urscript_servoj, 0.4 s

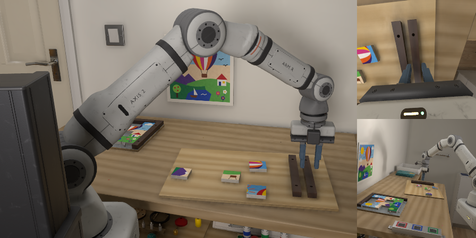R joints 64 47 76 0 57 -57, 344 -583 53, 0 0 -100, -13 -99 0, 27. Torso joints 428. Base. Camera -669 -313 561, 94 9 -34, 8 -100 -4
servoj([1.1172, 0.8147, 1.3285, 0.0010, 0.9999, -0.9871])
rq_move(192)
set_torso([0.428])
set_base([0.000, 0.000, 0.0000])

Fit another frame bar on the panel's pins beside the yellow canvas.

servoj([1.1162, 0.8416, 1.3394, 0.0008, 0.9633, -0.9856])
